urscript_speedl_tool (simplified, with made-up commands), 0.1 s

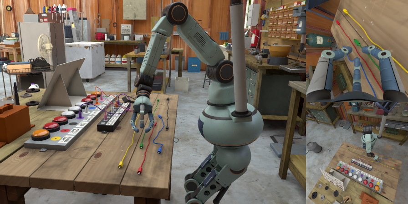R -41 405 1031, 0 64 -77, 0 77 64, 29, tips 0 -22 146, 20 11 147, -19 11 147. Base. Camera 464, 0 27 96, 100 -1 0

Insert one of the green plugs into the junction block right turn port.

speedl(in_tool([-0.001, -0.015, 0.035, 0.00, 0.00, 0.00]), a=5)
rq_move(203)
set_thumb([0.000, 0.000, 0.000])
set_index([0.000, 0.000, 0.000])
set_middle([0.000, 0.000, 0.000])
set_base([0.000, 0.000, 0.00])
